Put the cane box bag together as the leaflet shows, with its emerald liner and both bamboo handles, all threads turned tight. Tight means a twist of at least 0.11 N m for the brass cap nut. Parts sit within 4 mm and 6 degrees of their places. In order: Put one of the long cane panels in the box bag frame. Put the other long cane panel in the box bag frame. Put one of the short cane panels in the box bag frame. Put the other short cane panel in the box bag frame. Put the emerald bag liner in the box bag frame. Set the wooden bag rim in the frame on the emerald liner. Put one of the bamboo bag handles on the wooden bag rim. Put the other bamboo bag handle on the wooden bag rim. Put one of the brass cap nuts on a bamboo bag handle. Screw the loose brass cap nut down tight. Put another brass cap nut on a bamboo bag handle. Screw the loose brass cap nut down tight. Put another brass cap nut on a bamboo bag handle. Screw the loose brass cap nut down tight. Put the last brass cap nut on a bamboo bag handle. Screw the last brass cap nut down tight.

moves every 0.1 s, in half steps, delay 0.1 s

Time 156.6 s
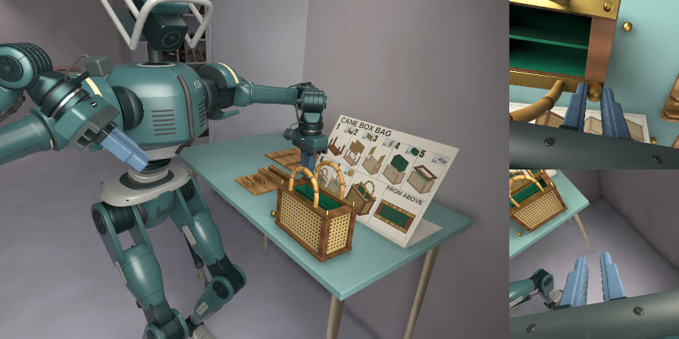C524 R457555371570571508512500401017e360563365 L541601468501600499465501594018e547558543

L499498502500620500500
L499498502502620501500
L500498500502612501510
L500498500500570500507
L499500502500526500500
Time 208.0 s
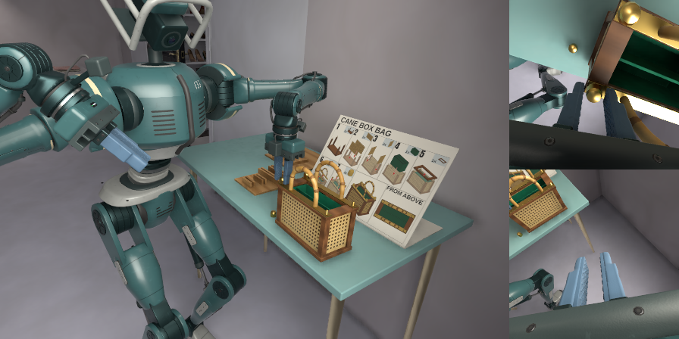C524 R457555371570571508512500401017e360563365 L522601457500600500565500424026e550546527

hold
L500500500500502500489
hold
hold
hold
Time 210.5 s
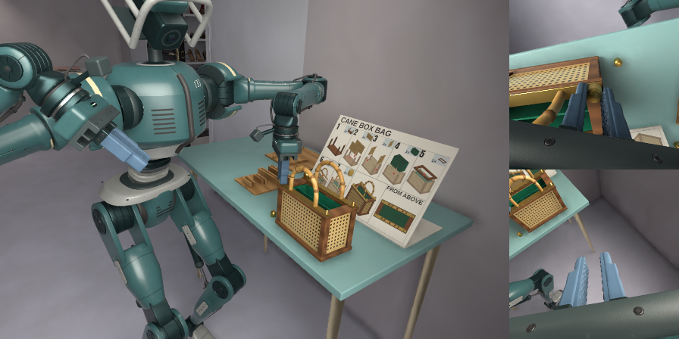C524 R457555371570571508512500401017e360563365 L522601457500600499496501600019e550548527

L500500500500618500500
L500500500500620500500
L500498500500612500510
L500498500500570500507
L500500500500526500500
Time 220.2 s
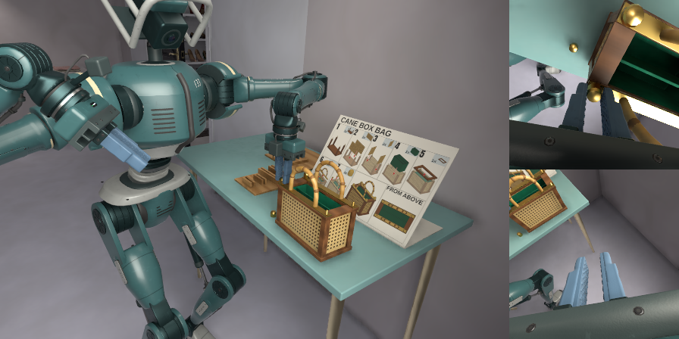C524 R457555371570571508512500401017e360563365 L522601457500600500565500424019e550546527

L500500500500614500500e501498503
L500500500500618500500
L500500500500618500500
L500500500500618500500
L500500500500618500500
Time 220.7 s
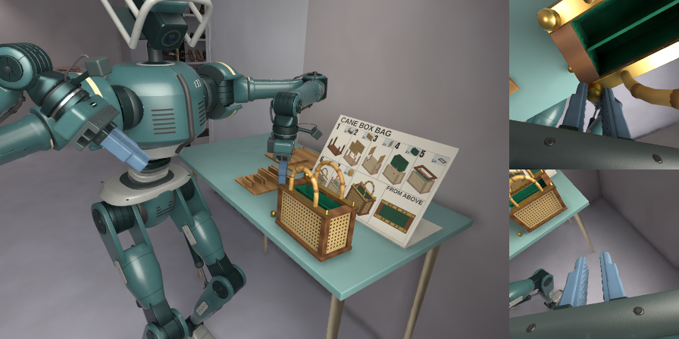C524 R457555371570571508512500401017e360563365 L522601457500600500471500404018e550547527

L500500500500618500500e501496503
L500500500500618500500
L500500500500618500500
L500500500500620500500
L500500500500620500500
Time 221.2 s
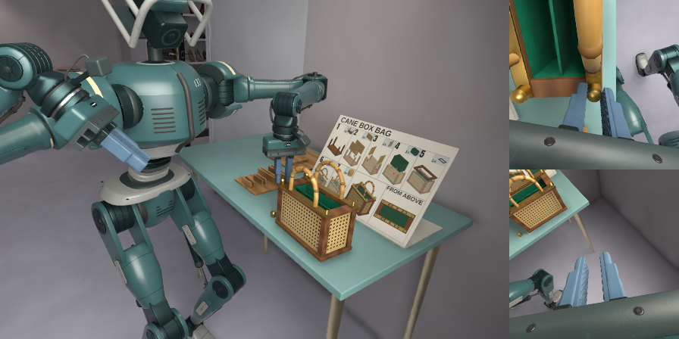C524 R457555371570571508512500401017e360563365 L522601457501600499401500483018e550547527

L500500500500618500500
L500500500500618500500e498496499
L500500500500618500500
L500498500500618500500
L500498500500620500500
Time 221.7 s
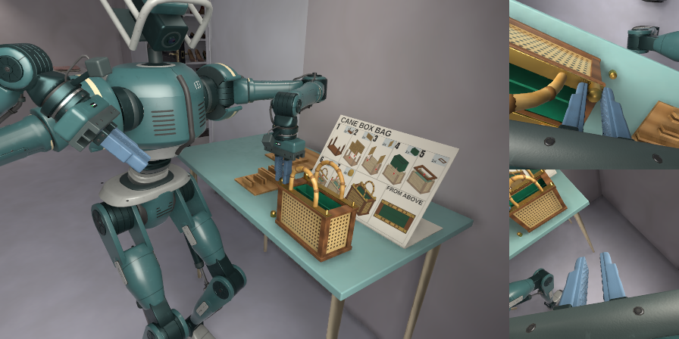C524 R457555371570571508512500401017e360563365 L522601457501600499441501581018e550548527

L500498500500610500510
L500498500500568500506e500498500
L500500500502526501500
hold
L500502500500492500500
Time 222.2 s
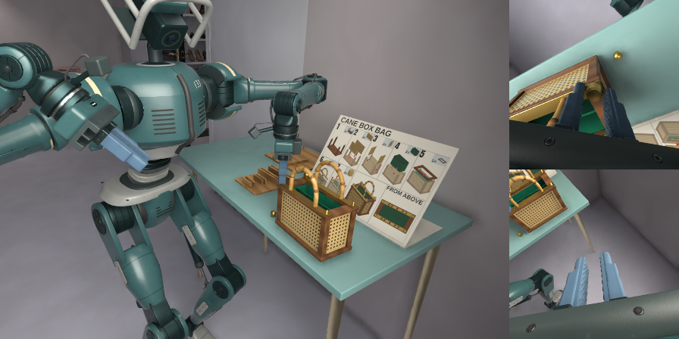C524 R457555371570571508512500401017e360563365 L522601457500600499513501599024e550548527

L500500500500454500500
L500500500500416500500
L500500500500398500500e501494503
L500500500500396500500
L500500500501394498500
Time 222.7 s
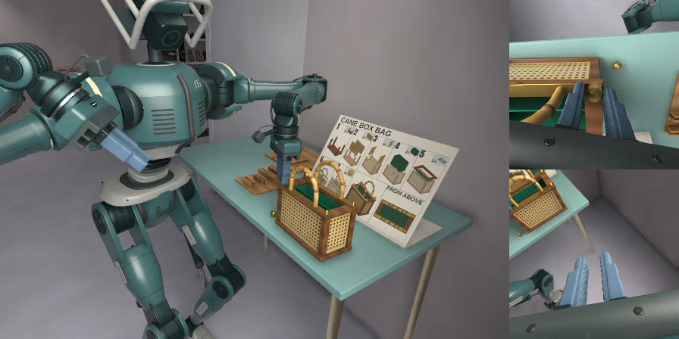C524 R457555371570571508512500401017e360563365 L522601457500600499462501592024e550548527

L500500500501402498476
L500498500498438499500
L500500500
hold
L500500500500506500500
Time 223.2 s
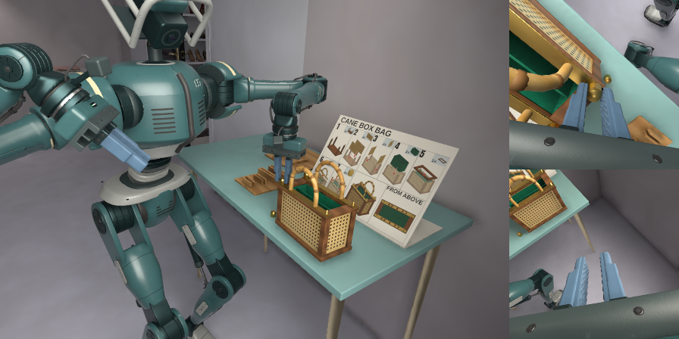C524 R457555371570571508512500401017e360563365 L522601457501600499413501549018e550548527

L500500500500534500500
L500500500500558500500
Re501500498 L500500500500542500500e500494500
L500500500500516500500
hold
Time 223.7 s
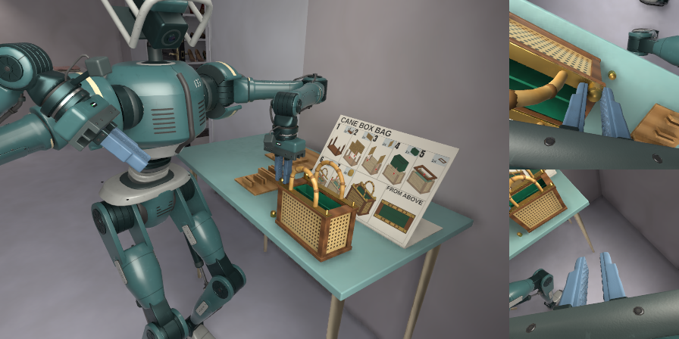C524 R457555371570571508512500401017e360563365 L522601457501600499430501571018e550548527

hold
L500500500500516500500
L500500500500534500500
L500500500500542500500
L500500500500542500500
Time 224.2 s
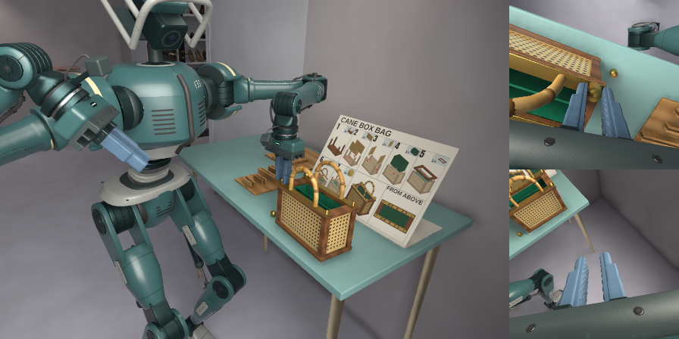C524 R457555371570571508512500401017e360563365 L522601457500600499440501580018e550548527

L500500500500542500500
L500500500500542500500
L500500500500542500500
L500500500500540500500
L500500500500542500500
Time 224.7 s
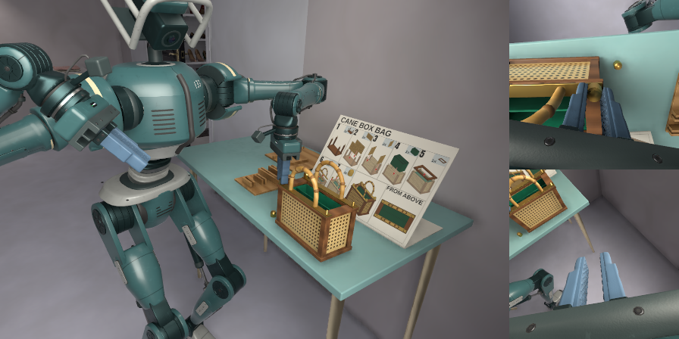C524 R457555371570571508512500401017e360563365 L522601457500600499476501597018e550548527

L500500500500540500500
L500500500500500500500
hold
hold
hold
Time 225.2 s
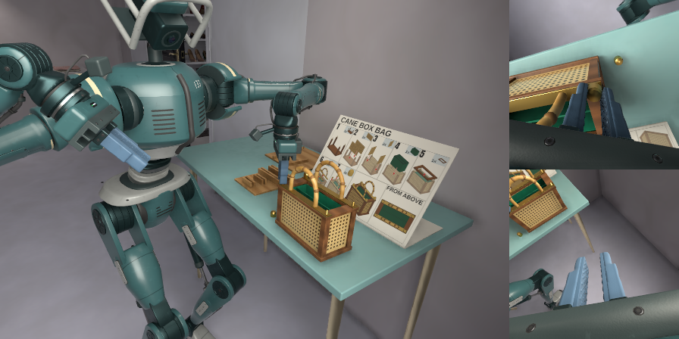C524 R457555371570571508512500401017e360563365 L522601457500600499492501600018e550549527

hold
L500500500500502500500
L500500500500514500500
L500500500500526500500
L500500500500530500500
L500500500500528500500
L500500500500518500500
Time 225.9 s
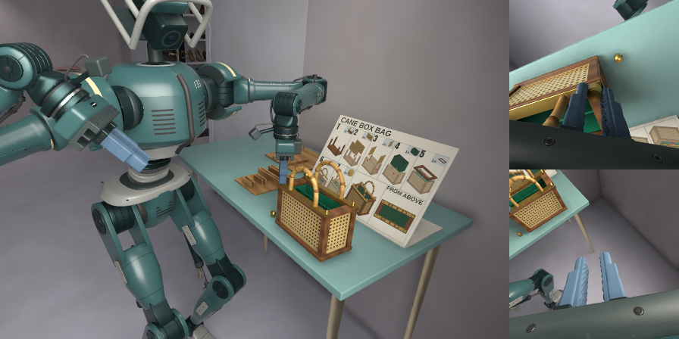C524 R457555371570571508512500401017e360563365 L522601457500600499506501600018e550549527

hold
hold
L500500500500500500510
L500500500500500500508
hold
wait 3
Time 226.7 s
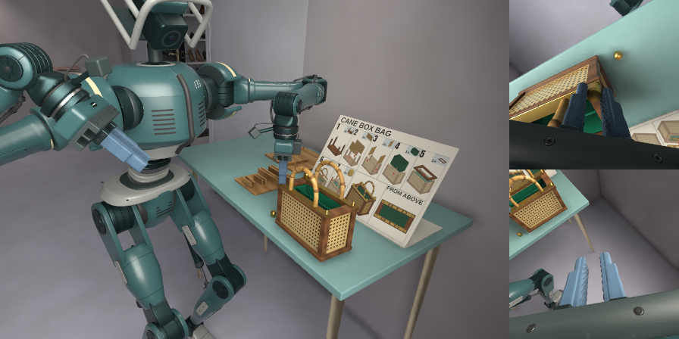C524 R457555371570571508512500401017e360563365 L522601457500600499514501599020e550549527

hold
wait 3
L500488500
L501474503500498500500
L506464513497490501500
L513462530493482503509
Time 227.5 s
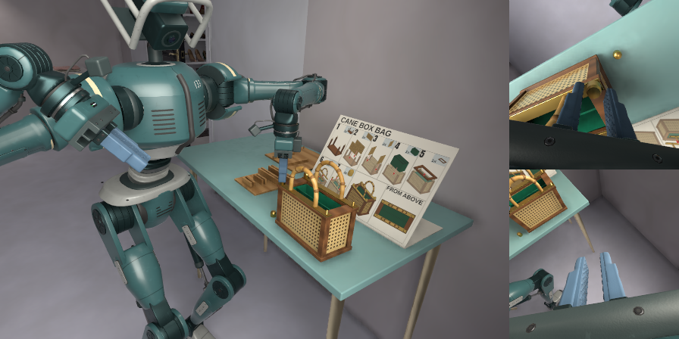C524 R457555371570571508512500401017e360563365 L522598457500600499513501599026e550548527

L520474554488470507500
L527490571487458508500
L532500579486452510500
L532502581484450509500
L532502581484450509500
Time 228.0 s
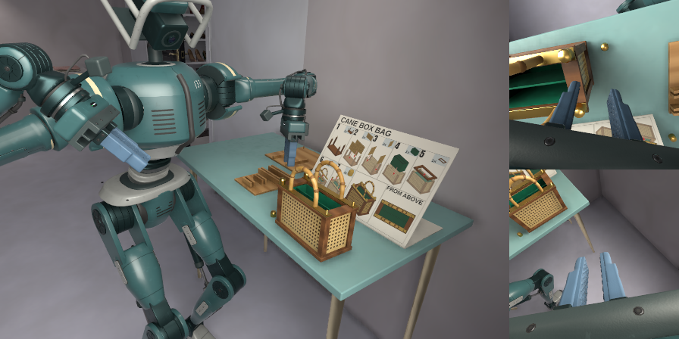C524 R457555371570571508512500401017e360563365 L528593472496599488482511598035e543548552

L534502583484450509500
L535502581484450509500
L535500581484452509500
L535500581484452509500e396504573
L537502582484450509500e398508560
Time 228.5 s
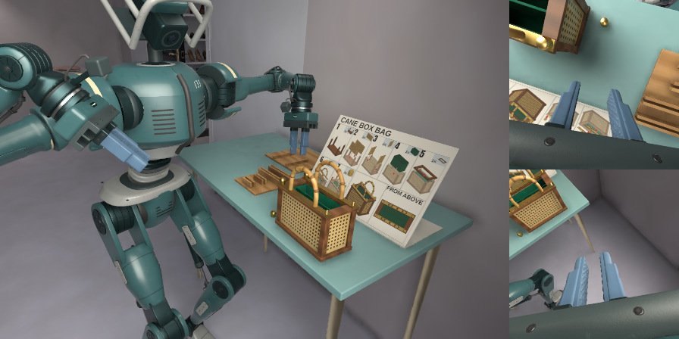C524 R457555371570571508512500401017e360563365 L537593494498596471439522576035e518549582

L537502582484450509500e403506548
L536500584484450509500e409502536
L536502584484450509500e414508525
L538502583486450510500
L538502583486450510500
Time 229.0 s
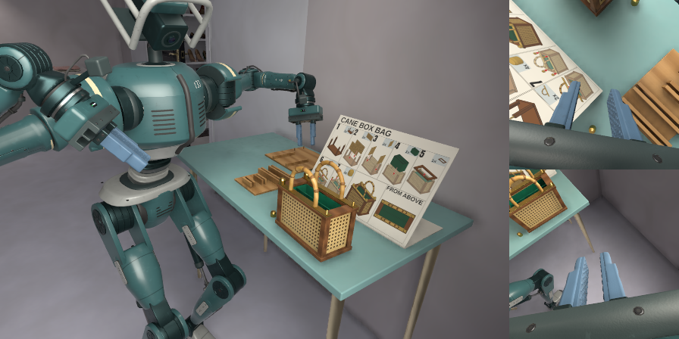C524 R457555371570571508512500401017e360563365 L547593517507590457410523536035e492550594

L537504582486452507500
L532514571486452507500e451508506
L527526561484450509500e460512502
L522544543484450509500e466510501
L516562527484450509500e470504502
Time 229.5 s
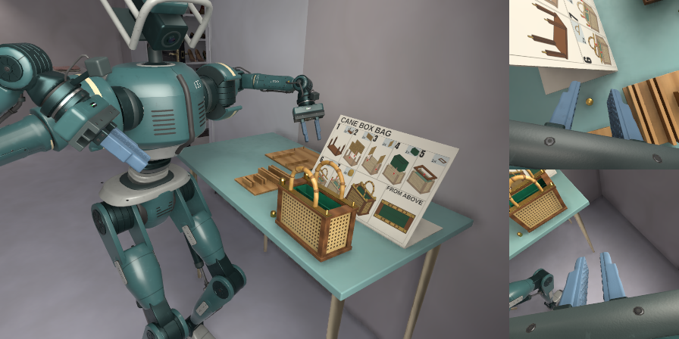C524 R457555371570571508512500401017e360563365 L557597537520584450402517488035e477552596

L508576513486450507500e479506498
L504584505487452508500e483508501
L503576499488458507500
L502562501489466505500
L502542501492476504500
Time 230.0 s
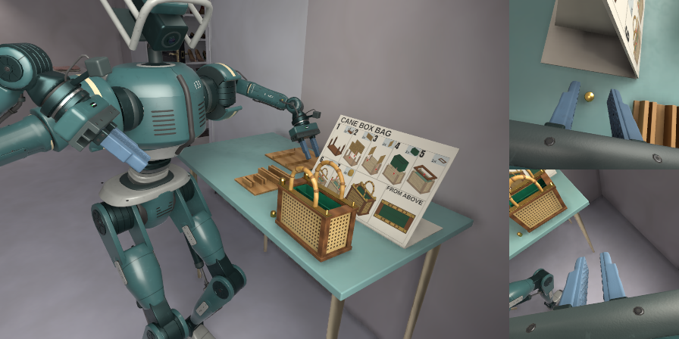C524 R457555372570571508512500401017e360563365 L559616541536580452417504445035e473554596

L499526502496486502500
L500512500499494502500
hold
L500500500500500500500
hold
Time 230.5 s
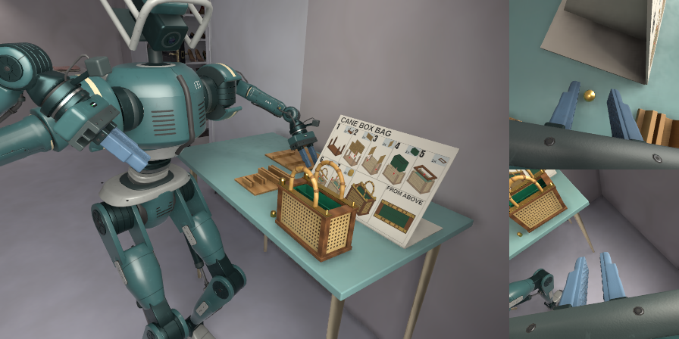C524 R457555371570571508512500401017e360563365 L559623541540579453424500435035e473554596

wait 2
L503508499
L504518498
L502532497
L504538498e516514498
L504540498e513516499
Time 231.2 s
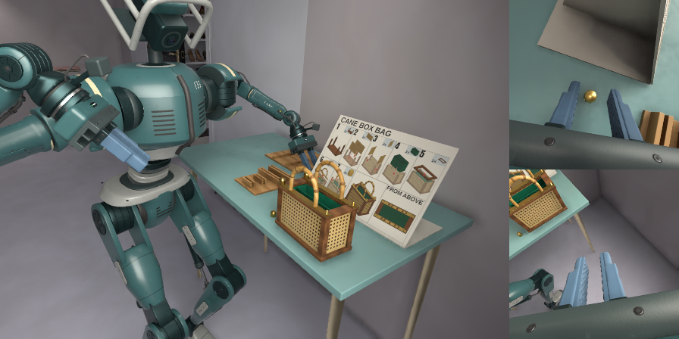C524 R457555371570571508512500401017e360563365 L560628540540579453424500435035e475554596

L501536498
L499526502
L499516502
L500508500
hold
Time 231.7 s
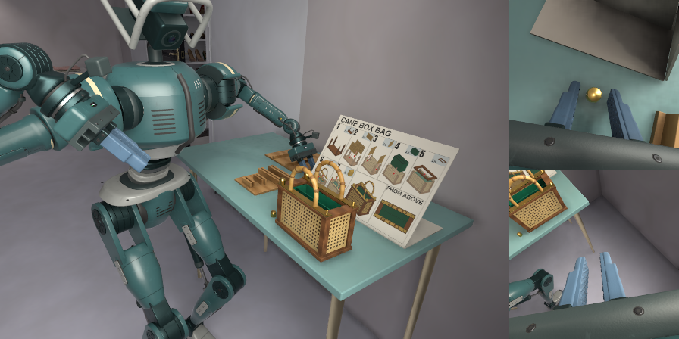C524 R457555371570571508512500401017e360563365 L560635540540578453424500435035e478557596

hold
L500500500500500500465
hold
hold
hold
hold
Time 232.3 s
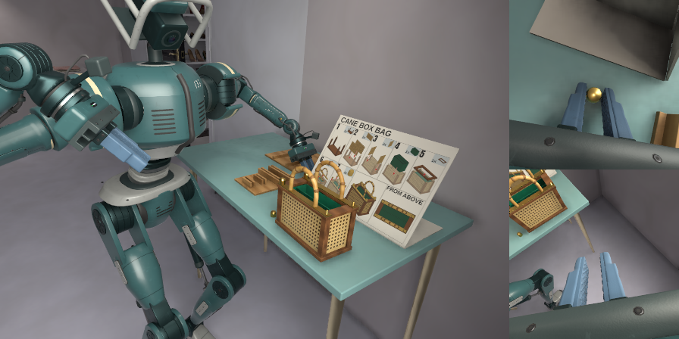C524 R457555371570571508512500401017e360563365 L561635540540578453424500435019e479557596

hold
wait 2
L500486500
L500470500500502500500
L498446499500508500500
L498422499500514500500e474492502
